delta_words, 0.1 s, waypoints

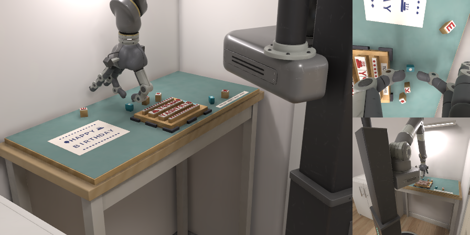R -151 472 1265, -6 100 5, -81 -8 59, 25, tips 0 -26 158, 30 122 159, 0 23 160, -30 122 159. Base. Camera 1387, -1 39 92, 100 1 0

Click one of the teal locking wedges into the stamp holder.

R down 14 ccw 1 close 1t500500500i500503498m500500500r500503497 B500500500
